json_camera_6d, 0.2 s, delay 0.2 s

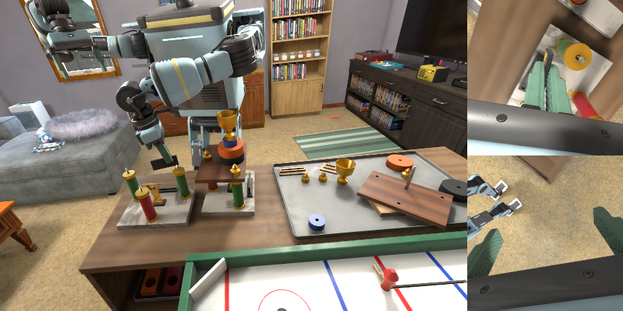R -506 -288 762, 28 90 34, -66 44 -61, 110. L -204 8 698, 30 78 54, 27 48 -84, 4. Base. Camera 1301, -10 -85 -52
{"right": {"position": [-0.506, -0.288, 0.762], "rotation": [0.699, 0.051, -0.713, -0.658, 0.437, -0.614], "gripper": 0.110}, "left": {"position": [-0.204, 0.008, 0.698], "rotation": [0.917, -0.394, 0.065, 0.265, 0.478, -0.837], "gripper": 0.004}, "base": [0.000, 0.000, 0.000]}

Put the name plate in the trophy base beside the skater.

{"right": {"position": [-0.506, -0.288, 0.762], "rotation": [0.699, 0.050, -0.713, -0.657, 0.437, -0.614], "gripper": 0.110}, "left": {"position": [-0.228, 0.068, 0.735], "rotation": [0.954, -0.262, -0.144, 0.012, 0.515, -0.857], "gripper": 0.000}, "base": [0.000, 0.000, 0.000]}
